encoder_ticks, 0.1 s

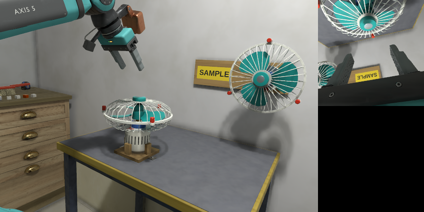R joints 1 -45 113 0 72 -1, 308 -3 1170, 64 0 -77, 1 100 0, 70. Camera -216 -491 1185, 80 56 -20, 58 -81 6
2060,1539,3331,2053,2867,2041,70

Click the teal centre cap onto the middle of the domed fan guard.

2058,1540,3324,2052,2873,2043,70
